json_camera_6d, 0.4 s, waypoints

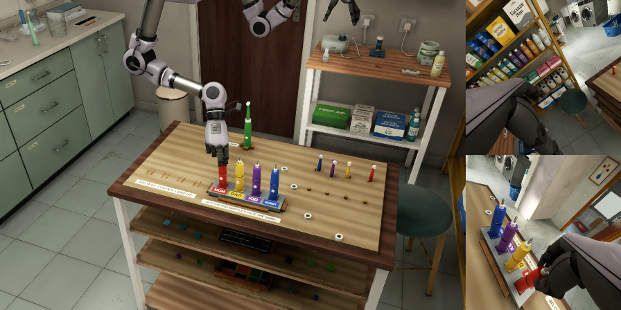R -35 16 1364, 1 81 58, 9 58 -81, 19, tips 15 30 124, 22 63 126, 5 63 125, -12 42 56, -28 39 51. L 431 -542 1616, 0 82 58, -94 -20 28, 96, tips 15 12 123, 26 -105 124, 5 -106 125, -16 -106 122, -40 -102 103. Base. Camera 953, 0 -82 -58
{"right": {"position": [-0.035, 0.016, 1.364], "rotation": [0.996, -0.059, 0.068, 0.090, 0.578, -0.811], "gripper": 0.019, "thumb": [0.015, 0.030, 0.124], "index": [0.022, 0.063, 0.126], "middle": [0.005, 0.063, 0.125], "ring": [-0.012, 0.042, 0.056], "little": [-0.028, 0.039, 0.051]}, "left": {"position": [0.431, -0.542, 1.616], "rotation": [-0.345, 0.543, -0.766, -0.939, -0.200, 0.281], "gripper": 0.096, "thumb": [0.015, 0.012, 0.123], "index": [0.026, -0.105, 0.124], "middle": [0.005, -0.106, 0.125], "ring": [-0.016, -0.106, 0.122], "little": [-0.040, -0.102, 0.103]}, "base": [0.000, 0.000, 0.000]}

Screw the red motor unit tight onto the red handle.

{"right": {"position": [-0.035, 0.018, 1.365], "rotation": [0.704, 0.408, -0.582, -0.711, 0.407, -0.574], "gripper": 0.004, "thumb": [0.017, 0.041, 0.121], "index": [0.021, 0.057, 0.124], "middle": [0.005, 0.059, 0.124], "ring": [-0.012, 0.043, 0.055], "little": [-0.027, 0.039, 0.051]}, "left": {"position": [0.431, -0.542, 1.616], "rotation": [-0.345, 0.543, -0.766, -0.939, -0.201, 0.281], "gripper": 0.096, "thumb": [0.015, 0.012, 0.123], "index": [0.026, -0.105, 0.124], "middle": [0.005, -0.106, 0.125], "ring": [-0.016, -0.106, 0.122], "little": [-0.040, -0.102, 0.103]}, "base": [0.000, 0.000, 0.000]}
